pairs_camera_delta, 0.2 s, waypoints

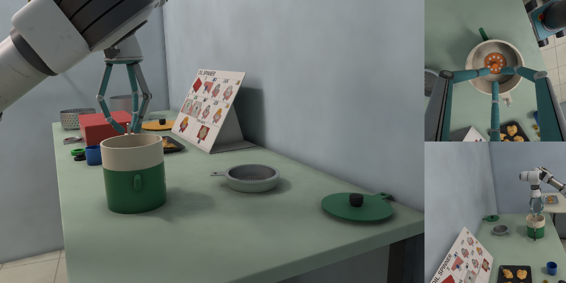R -186 -32 831, 3 97 25, -82 -12 57, 25, tips 0 -18 199, 17 9 199, -17 10 199. Base. Camera 342, -4 -97 -24

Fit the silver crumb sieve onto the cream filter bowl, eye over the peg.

position x=+0 y=+0 z=+0 grip=+1 thumb thumb_x=+0 thumb_y=-1 thumb_z=+0 index index_x=+0 index_y=+0 index_z=+0 middle middle_x=+1 middle_y=+0 middle_z=+0 | base forward=+0 left=+0 turn_left=+0.0
